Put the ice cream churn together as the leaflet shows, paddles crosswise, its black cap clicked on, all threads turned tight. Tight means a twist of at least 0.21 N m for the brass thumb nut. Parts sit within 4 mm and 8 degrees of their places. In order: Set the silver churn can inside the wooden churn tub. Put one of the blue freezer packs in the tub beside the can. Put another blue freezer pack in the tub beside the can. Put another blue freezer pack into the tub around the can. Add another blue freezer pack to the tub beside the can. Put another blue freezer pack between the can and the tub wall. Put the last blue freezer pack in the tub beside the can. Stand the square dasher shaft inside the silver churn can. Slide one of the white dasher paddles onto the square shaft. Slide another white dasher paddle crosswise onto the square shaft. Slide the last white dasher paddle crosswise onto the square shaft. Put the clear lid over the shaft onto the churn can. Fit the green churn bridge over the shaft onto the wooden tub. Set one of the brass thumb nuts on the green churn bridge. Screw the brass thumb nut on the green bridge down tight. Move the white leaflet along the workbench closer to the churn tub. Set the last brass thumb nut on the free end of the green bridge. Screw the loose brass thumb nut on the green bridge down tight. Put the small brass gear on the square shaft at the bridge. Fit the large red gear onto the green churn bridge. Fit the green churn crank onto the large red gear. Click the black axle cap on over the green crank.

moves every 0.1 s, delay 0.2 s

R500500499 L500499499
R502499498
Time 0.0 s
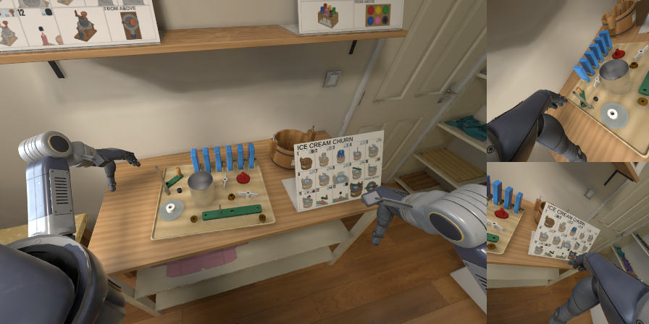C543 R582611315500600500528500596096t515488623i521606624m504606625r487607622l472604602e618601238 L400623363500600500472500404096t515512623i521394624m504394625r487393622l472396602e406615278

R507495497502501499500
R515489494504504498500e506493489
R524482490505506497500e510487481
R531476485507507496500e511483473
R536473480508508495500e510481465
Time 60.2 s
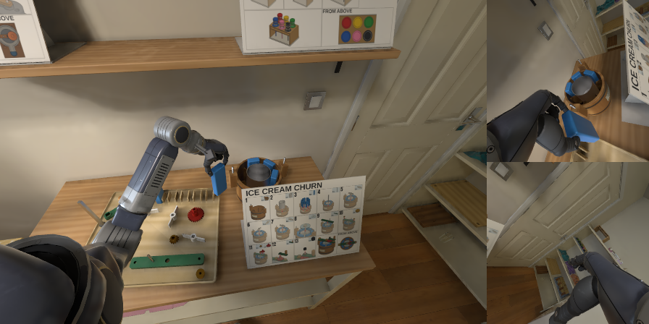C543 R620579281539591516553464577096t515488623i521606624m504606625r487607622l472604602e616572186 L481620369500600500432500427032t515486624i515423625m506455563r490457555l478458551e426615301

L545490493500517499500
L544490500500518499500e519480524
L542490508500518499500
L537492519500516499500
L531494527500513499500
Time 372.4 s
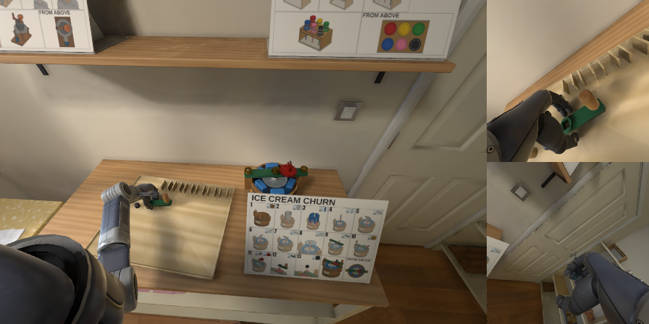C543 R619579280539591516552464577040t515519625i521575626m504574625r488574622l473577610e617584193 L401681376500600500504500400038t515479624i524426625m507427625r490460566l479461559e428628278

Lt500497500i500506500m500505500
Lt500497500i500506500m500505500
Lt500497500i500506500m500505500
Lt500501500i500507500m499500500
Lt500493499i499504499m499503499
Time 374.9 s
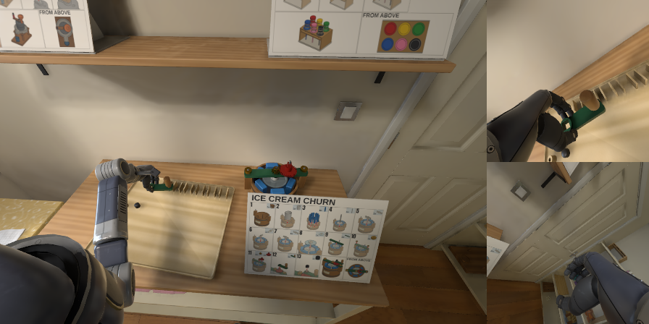C543 R619579280539591516552464577040t515519625i521575626m504574625r488574622l473577610e617584193 L411653378500600500503500400024t515473624i524435625m505435625r490457556l478459551e426627280

L550487510e508498512
L549486510e508497514
L549486510e508495517
L549486510e508493519
L548487510
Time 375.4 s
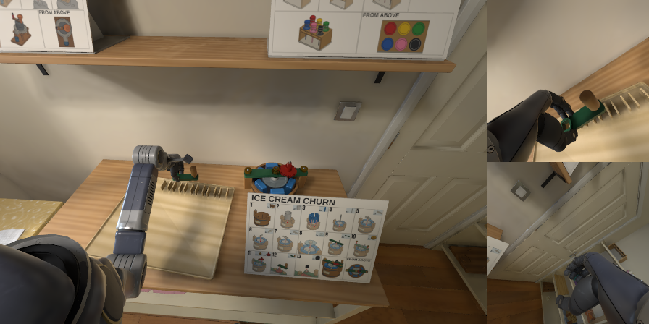C543 R619579280539591516552464577040t515519625i521575626m504574625r488574622l473577610e617584193 L438645384500600500504500400024t515473624i524435625m505435625r490457556l478459551e431626287

L548487510
L549486510
L549486510
L549486510
L548486509
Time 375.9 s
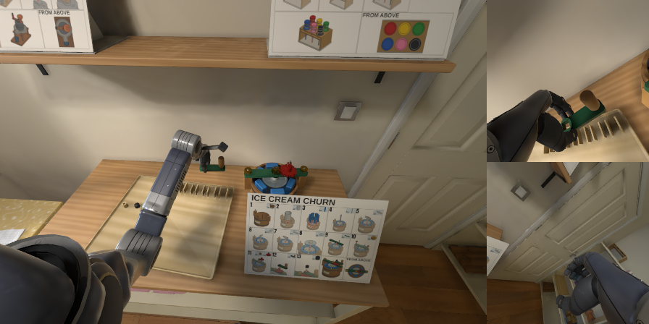C543 R619580280539591516552464577040t515519625i521575626m504574625r488574622l473577610e617584192 L466638390500600500503500400024t515473624i524435625m505435625r490457556l478459551e437621298

L548486509501499499500
L548486510e523480524
L548486510e525477524
L548486510
L549486507
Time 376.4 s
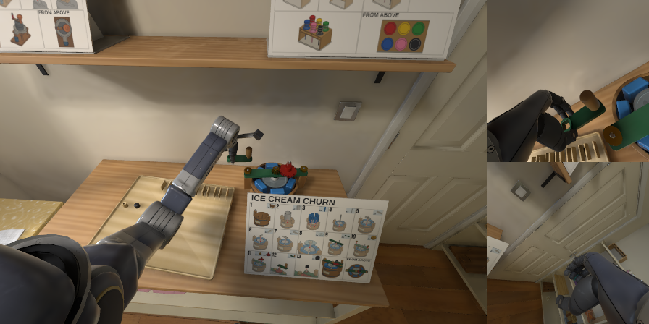C543 R619579280539591516552464577040t515519625i521575626m504574625r488574622l473577610e617584192 L493631396500600500504500400024t515473624i524435625m505435625r490457556l478459551e448612311

L549486504
L549486500
L548486495
L547486488
L546487484500500500500
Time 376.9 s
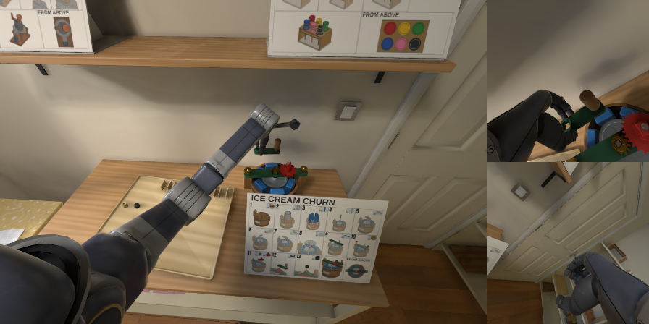C543 R619580280539591516552464577040t515519625i521575626m504574625r488574622l473577610e617584192 L521624399500600500504500400024t515473624i524435625m505435625r490457556l478459551e466599320

L543489482
L538491482
L526497487
L514503492
L504504497
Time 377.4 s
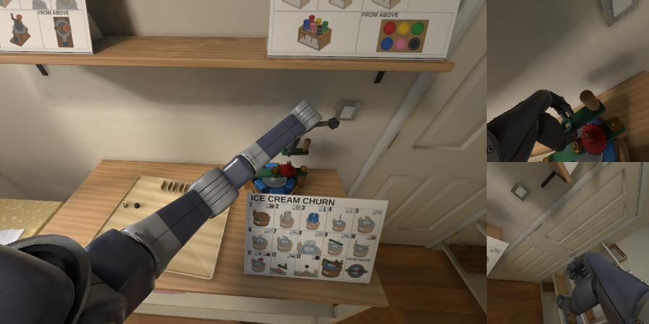C543 R619580280539591516553464577040t515519625i521575626m504574625r488574622l473577610e616584192 L545618391500600500504500400024t515473624i524435625m505435625r490457556l478459551e483590319

L500502499
hold
Lt502468487
hold
hold
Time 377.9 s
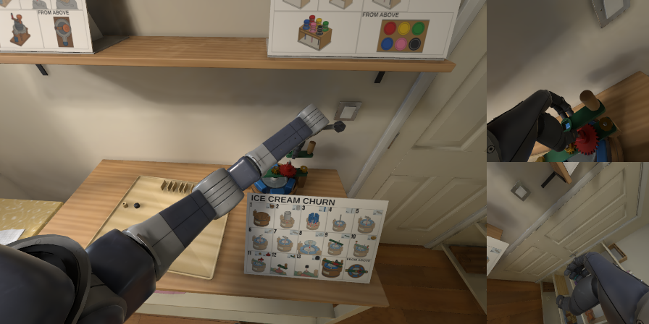C543 R619579280539591516552464577040t515519625i521575626m504574625r488574622l473577610e617584192 L548620389500600500504500400024t515473624i524435625m505435625r490457556l478459551e486589318

hold
hold
L497499499
L496499499
hold
hold
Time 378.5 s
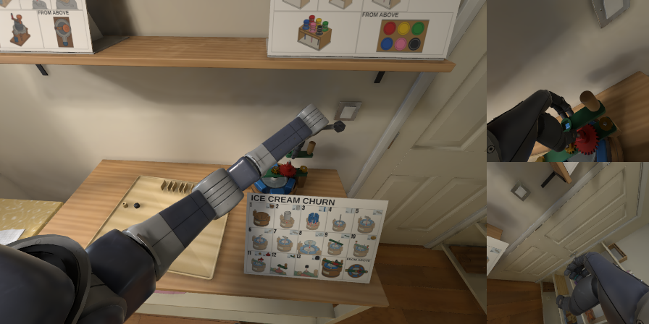C543 R619580280539591516552464577040t515519625i521575626m504574625r488574622l473577610e616584192 L547620389500600500504500400024t514473624i524435625m505435625r490457556l478459551e486589318

hold
L500502495498501501500e500495502
L501506491496502501500e501497501
L500508491496502501500
L501509493496502501500
L500508496
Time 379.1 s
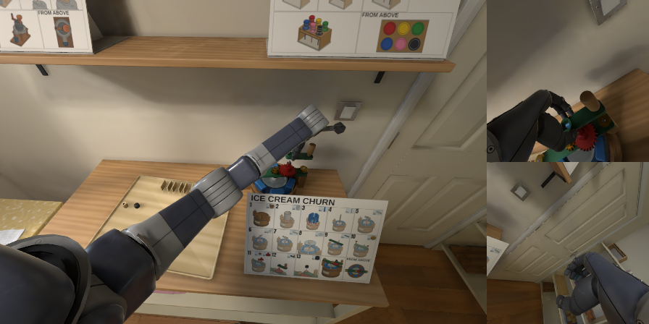C543 R619580280539591516552464577040t515519625i521575626m504574625r488574622l473577610e616584192 L547621388499600497503497400024t514473624i524435625m505435625r490457556l478459551e486589318

L499507499
L498506500
L498505499
hold
L498500498
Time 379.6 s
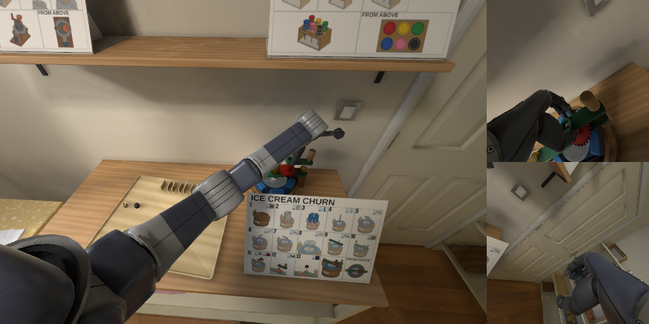C543 R619580280539591516552464577040t515519625i521575626m504574625r488574622l473577610e616584192 L548626386497600493501494400024t514473624i524435625m505435625r490457556l478459551e486590318

L497500498
L497501498
L497501498
L496501497
hold
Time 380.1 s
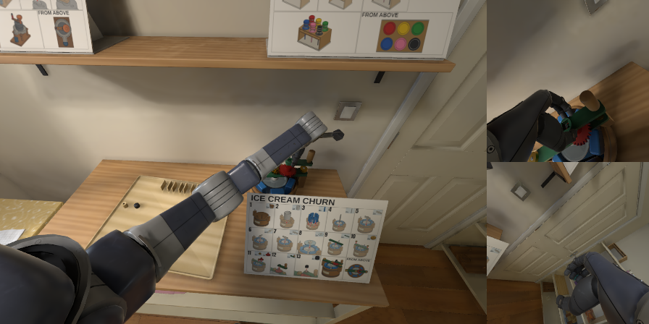C543 R619580280539591516552464577040t515519625i521575626m504574625r488574622l473577610e616584192 L548627386497600494501494400024t514473624i524435625m505435625r490457556l478459551e486591318

L496501497
hold
L495502497500499499500
L495503496504500497500
L495504496507500496500t504469488i497518494
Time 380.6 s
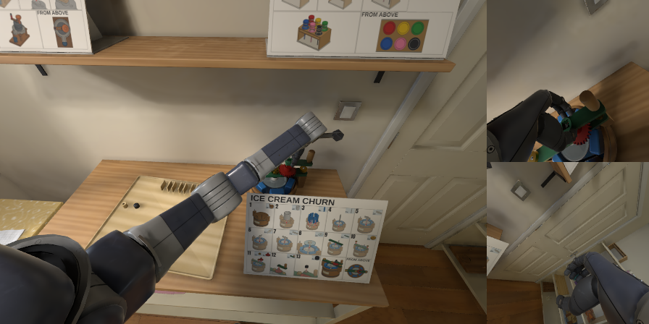C543 R618580280538591516553464577040t515519625i521575626m504574625r488574622l473577610e616584192 L547627385498600494501494400024t514473624i524434625m506434625r490457556l478459551e485592317

L495504496504500497500
L496504497
hold
hold
L496500498500499500500
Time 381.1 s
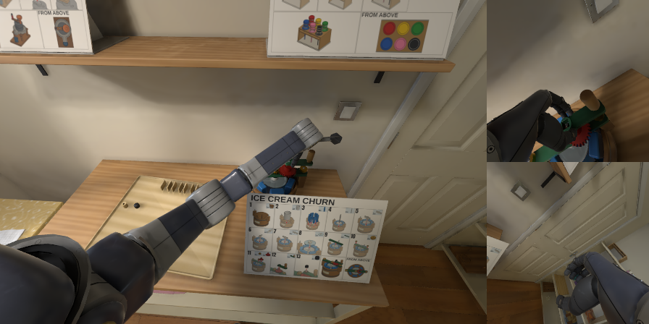C543 R618580280539591516552464577040t515519625i521575626m504574625r488574622l473577610e616584192 L547627385503600501500501400024t515472624i523434626m506434625r490457556l478459551e481597317

L496496498499499500500
L499496500497499502500
L503498502496499504500
L503501501
L501503500
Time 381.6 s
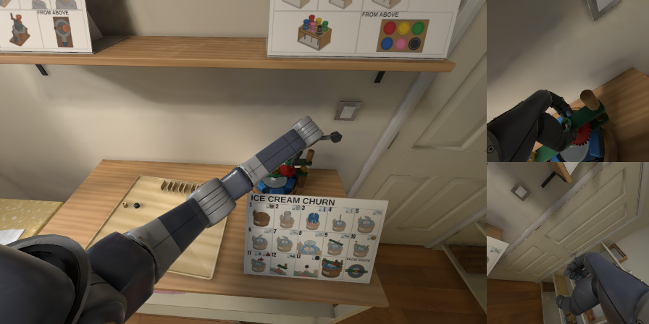C543 R619580280539591516552464577040t515519625i521575626m504574625r488574622l473577610e616584192 L547626385502600499502499400024t515473624i523434626m505434625r490457556l478459551e482595317

L499502499
L497501498
hold
L497502498
L497502497
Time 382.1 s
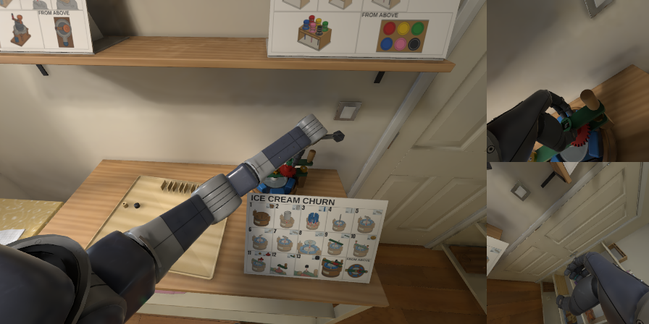C543 R619580280539591516553464577040t515519625i521575626m504574625r488574622l473577610e616584193 L548627386499600497502497400024t515473624i523434626m505434625r490457556l478459551e485593317

L496502497
hold
L496501497
hold
L497500497
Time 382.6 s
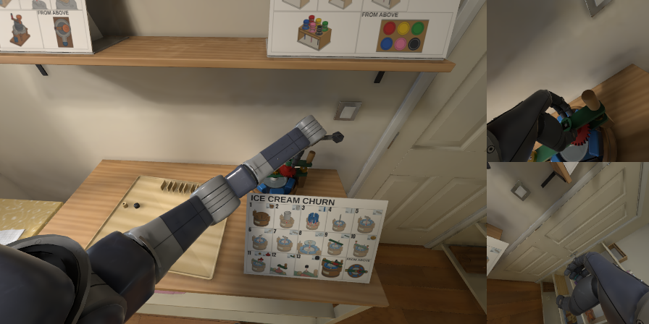C543 R619580280538591516552464577040t515519625i521575626m504574625r488574622l473577610e616584192 L547628385499600497502497400024t515473624i523434626m505434625r490457556l478459551e484594317

L496501496504500497500
L496501496507500495500
L497501496504500496500t502469488
hold
hold
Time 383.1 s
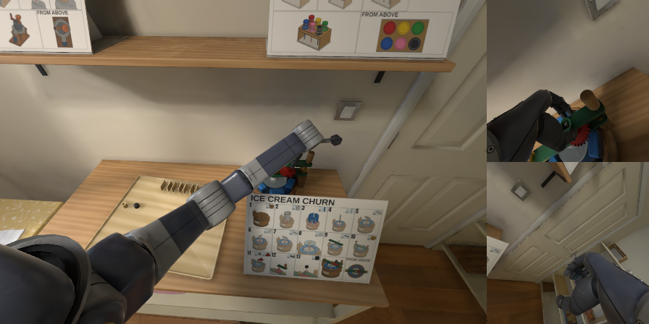C543 R619580280538591516553464577040t515519625i521575626m504574625r488574622l473577610e616584192 L547628385503600503501503400024t515473624i523434626m505434625r490457556l478459551e480598316

hold
L498503498500499500500
L498506499500498499500
L498507499499498499500
L498506499
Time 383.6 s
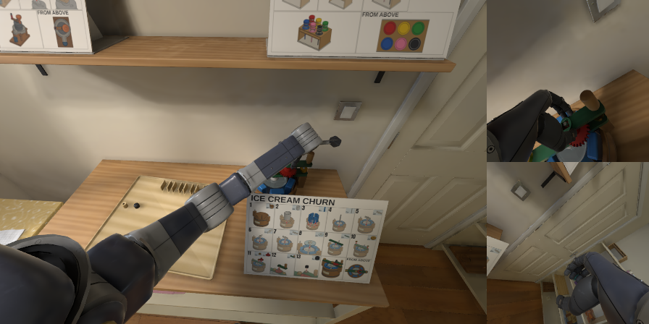C543 R619580280539591516553464577040t515519625i521575626m504574625r488574622l473577610e616584192 L547629385505600504502503400024t514473624i523434626m505434625r490457556l478459551e480599315

L499503499
hold
hold
hold
L498501499500498500500
Lt503476492i499514495m500513495
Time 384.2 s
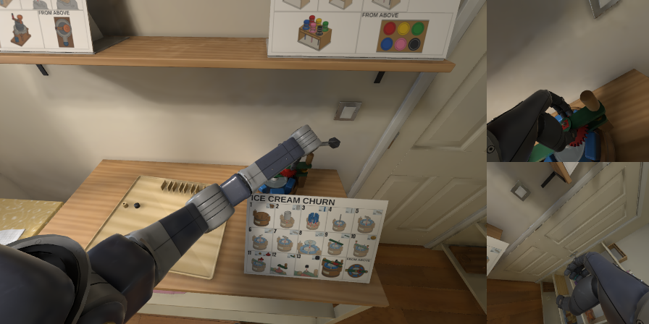C543 R619580280539591516552464577040t515519625i521575626m504574625r488574622l473577610e617584193 L548631385505600503504503400024t514473624i523434626m505434625r490457556l478459551e481599315

Lt501492498i500505499m500505499
Lt500501500i500499500m500499500
L499501498t500502500i499497500m500498500
L499501498499499500500t500503500i499496500m500497500
Lt500504500i500496500m500497500
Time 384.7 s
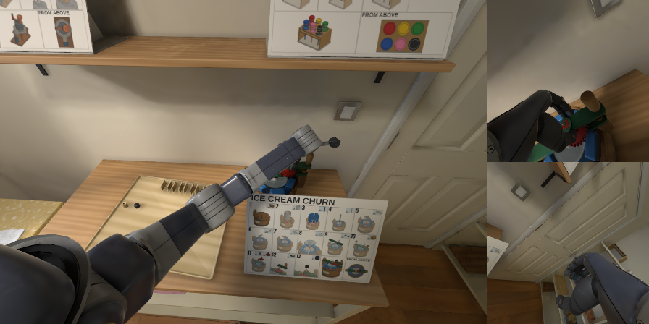C543 R619580280539591516552464577040t515519625i521575626m504574625r488574622l473577610e617584193 L548631385505600503505503400027t513475624i523433626m506432625r490457556l478459551e481599315

Lt501508500i501492500m500491500r500502504l500500503
Li501494500m500493500r500501504l500501503
Lm501496500r500502507l501502506
L498498499t501501501r500500504l500501504
L498491499r500500503l500500503
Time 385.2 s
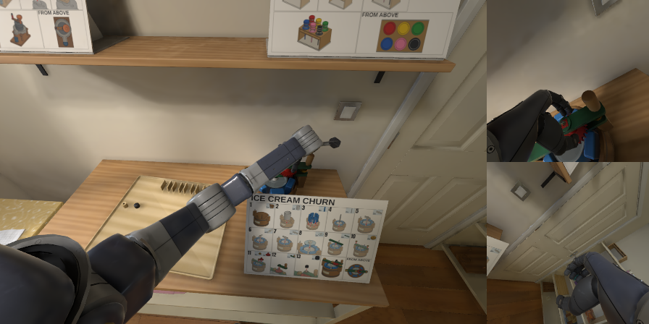C543 R619580280539591516552464577040t515519625i521575626m504574625r488574622l473577610e616584192 L548631385505600502506502400044t514482624i523424626m506423626r490458559l478459554e481599315

L497482499r500500502l500500502
L489473499r500500502
L478470498t500497500i500503500m500503500r500501502l501501502
L462483497t500492499i500504499m500504499e473510505
L450500495t500497500i500503500m500503500r500501501
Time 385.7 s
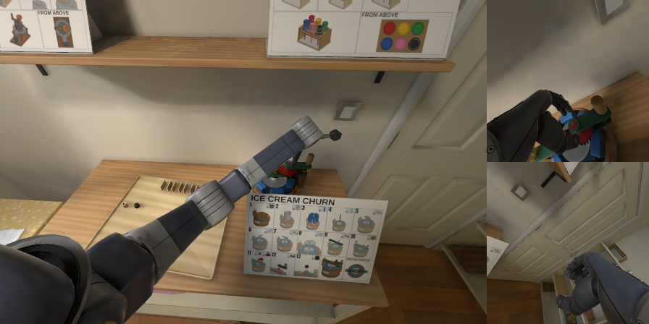C543 R619580280538591516552464577040t515519625i521575626m504574625r488574622l473577610e616584192 L544622385505600502506502400044t515483625i523424626m507423626r490459565l478461558e480598316

L445511495t501490498i500505499m500505499r500500499l500500499
L446514495t500502500i501500500m500500501r500500501l500499500
L447515495499500501500i500499500m500499500
L447514495r500500501l500500501
L447514495500501501500
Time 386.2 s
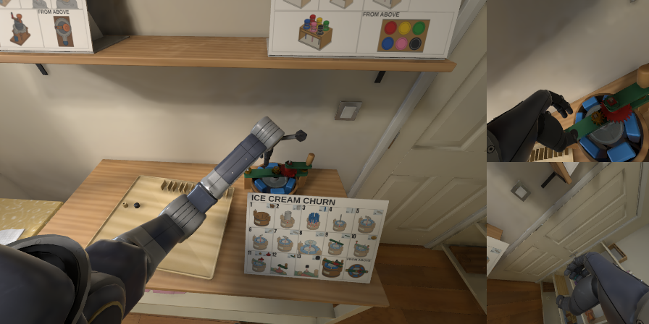C543 R619579280539591516552464577040t515519625i521575626m504574625r488574622l473577610e617583192 L518624382505600502506502400032t515476624i524429625m507428625r490460566l479461559e463609314

L447514495e470517479
L447514495499500501500e472515478
L447514495e477515476
L447514495e480514475
L447514495500500501500
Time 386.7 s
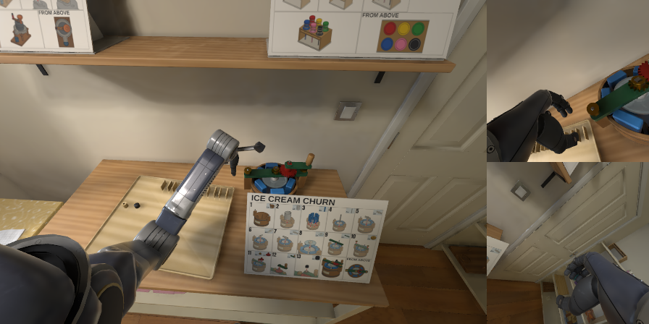C543 R619580280539591516552464577040t515519625i521575626m504574625r488574622l473577610e617584192 L489632380504600502505502400037t515479624i523427625m507427625r490460566l479461560e446620302

L447514495
L447514496
L447514496500500501500
L447514495
L447514495
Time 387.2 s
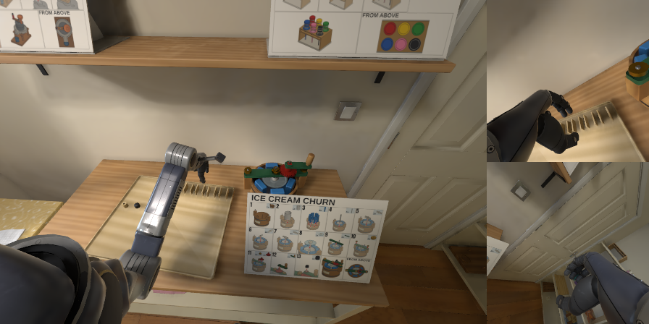C543 R619580280539591516552464577040t515519625i521575626m504574625r488574622l473577610e617584193 L460640378503600502505502400037t515479624i523427625m507427625r490460566l479461560e437627288

L448514495499500501500
L448514495
L447514495e488500491
L447514495
L447514495500501501500
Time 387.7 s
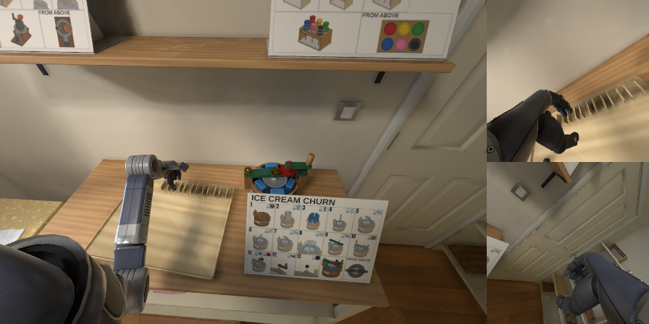C543 R619580280539591516552464577040t515519625i521575626m504574625r488574622l473577610e617584193 L431649376501600501505501400037t515479624i523427625m507427625r490460566l479461560e433630280

L448513495
L448513495
L448514495
L449516495500500501500
L454520495
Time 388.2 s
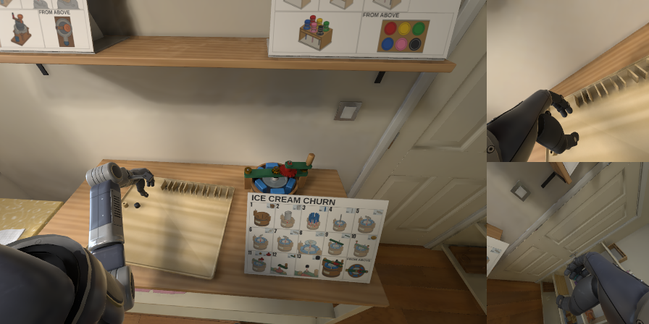C543 R619579280539591516552464577040t515519625i521575626m504574625r488574622l473577610e617584193 L402656374501600500504500400037t515479624i523427625m507427625r490460566l479461560e426628278

L463524496
L479524497
L494519498
L501510499
hold
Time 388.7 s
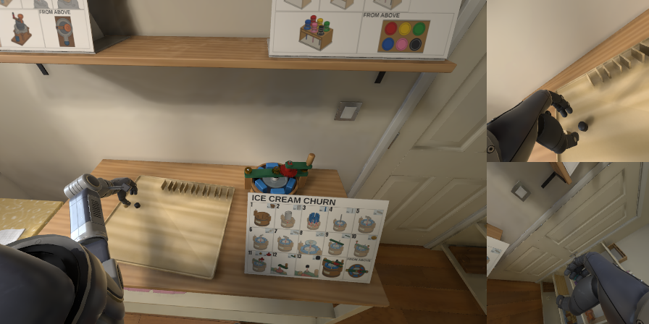C543 R619579280539591516552464577040t515519625i521575626m504574625r488574622l473577610e618584193 L383669372500600500504500400037t515479624i523427625m507427625r490460566l479461560e420624280

L501500499
hold
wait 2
L501499499
L502499499
hold
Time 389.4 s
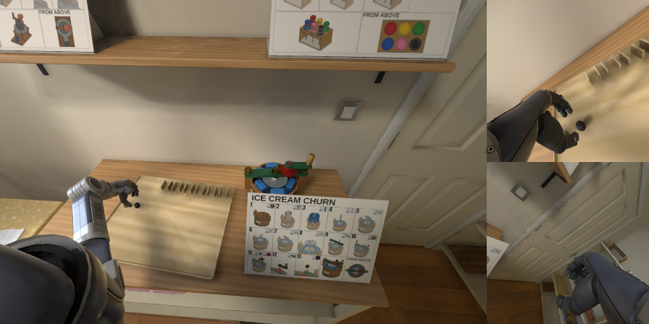C543 R619579280539591516552464577040t515519625i521575626m504574625r488574622l473577610e617584193 L383670372500600500504500400037t515479624i523427625m507427625r490460566l479461560e421624280

hold
hold
L500505499
L501512500
L501516500
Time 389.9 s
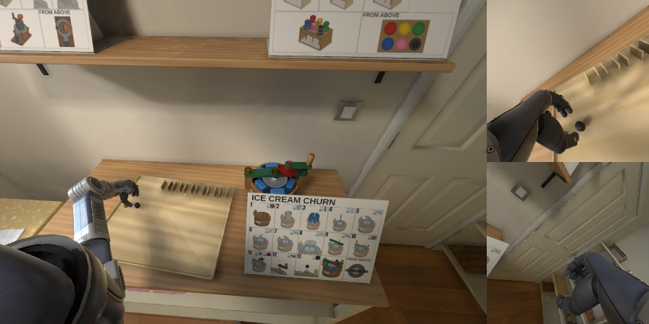C543 R619579280539591516552464577040t515519625i521575626m504574625r488574622l473577610e617584193 L384670372500600500504500400037t515479624i523427625m507427625r490460566l479461560e421625280

L501516500
L501514499
L500512499t500496500i500503500m500504500
L500507499t500495500i500504500m500505500
Lt500495500i500504500m500505500
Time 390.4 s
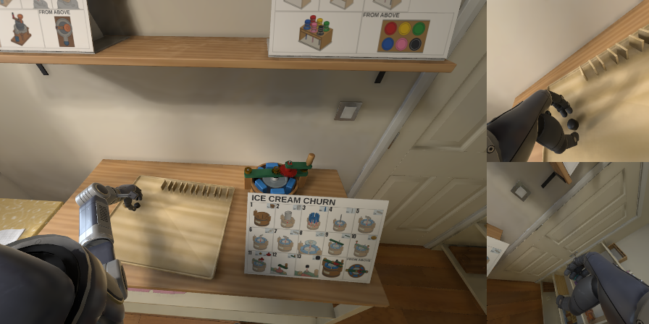C543 R619579280539591516552464577040t515519625i521575626m504574625r488574622l473577610e617584193 L384679372500600500504500400037t515479624i523427625m507427625r490460566l479461560e422625280

Lt500496500i500504500m500505500
Lt500496500i500504500m500505500
Li500504500m500505500
Lt500496500i500504500m500505500
Lt500496500i500504500m500505500
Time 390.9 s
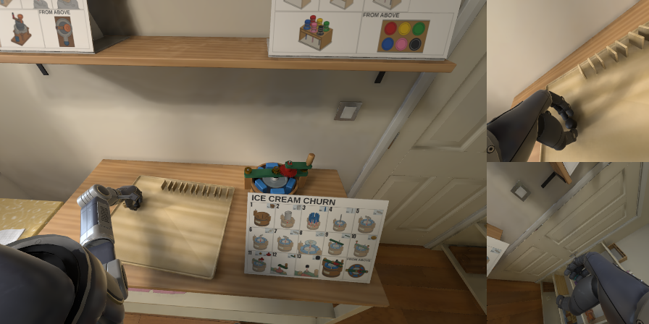C543 R619579280539591516552464577040t515519625i521575626m504574625r488574622l473577610e617584193 L384680372500600500504500400022t515472624i523434625m506435625r490460566l479461560e422625280

Lt500501500i500504500m500501500
Li500505500
Li500505500
Li500505500
Lt500496499i500501499m500502499
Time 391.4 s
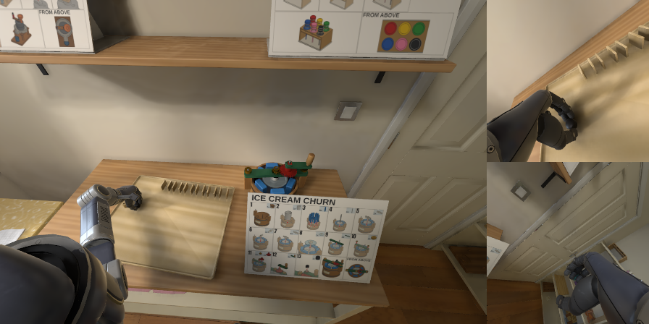C543 R619579280539591516552464577040t515519625i521575626m504574625r488574622l473577610e617584193 L384680372500600500504500400018t515472624i523440625m507438626r490460566l479461560e422625280

Lt501490498i500501499m500504499r500500498l500500498
Lt501491498r500500497l501500497
Lt501492498i499503499r500500497
Lt501491498i499505498m499505498r500500497l501499497
L500500499500501500500r500500497
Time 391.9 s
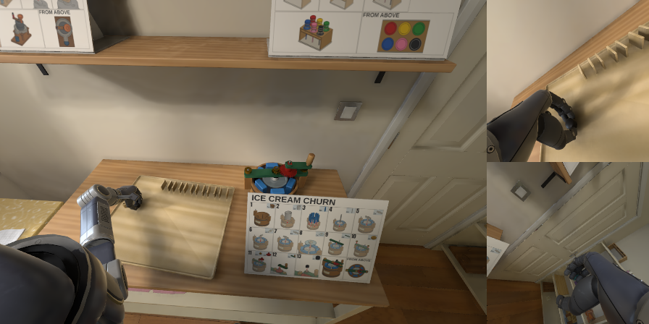C543 R619579280539591516552464577040t515519625i521575626m504574625r488574622l473577610e617584193 L384680372500600500504500400015t515470624i524441625m507439625r490460564l479461558e422625280

Lr500500497l500500498
L500498499500500500500i499504499r500500497l500500498e496498498
L500491499l500500498e496499498
L500482499r500499497l500499498
L507472500
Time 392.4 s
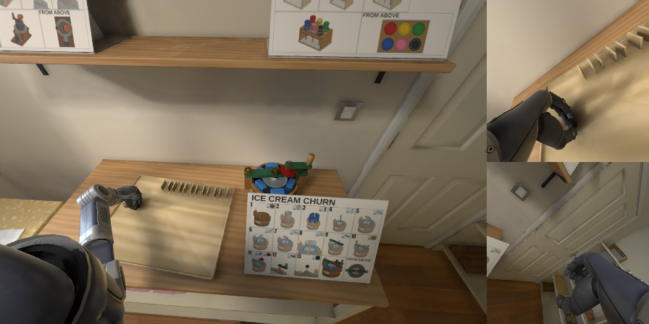C543 R619579280539591516552464577040t515519625i521575626m504574625r488574622l473577610e617584193 L384680372500600500503500400015t515470624i524441625m506440625r490460560l479460554e421625280

L516464500
L530467501t501490497i499505498r499499499l500499499
L542474503t501489497m500505498
L548479504t501487496i499506498m500506497l500499499
L550482504r500499499
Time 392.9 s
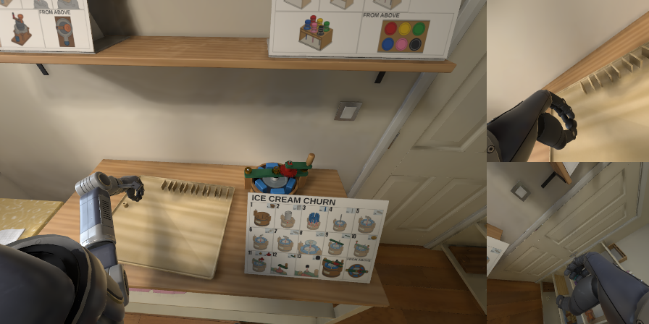C543 R619579280539591516552464577040t515519625i521575626m504574625r488574622l473577610e617584193 L394664373500600500503500400015t515470624i523441625m506440625r490459557l478459552e424626278

L550484503
L549484503i499507498r500499499
L549483504
L549483504e505499506
L550484503e504498508
